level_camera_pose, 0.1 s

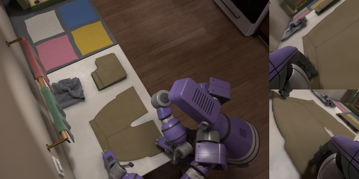R 162 1600 384, -2 100 1, -78 -2 63, 44, tips 15 17 124, 21 76 125, 4 76 125, -12 77 122. L -140 1598 322, -5 100 7, 53 8 -84, 44, tips 15 -17 124, 21 -76 125, 4 -76 125, -12 -77 122. Base. Camera 2415, 0 90 44, 100 0 0
R540900346498600501422498563044t500500500i500500500m500500500r500500500 L465900330495600507553508416044t500500500i500500500m500500500r500500500 B500500500

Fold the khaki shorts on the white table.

R540901346498600501422498563038t500505500i500495500m500495500r500495500 L465901331495600507553508416038t500495500i500504500m500505500r500505500
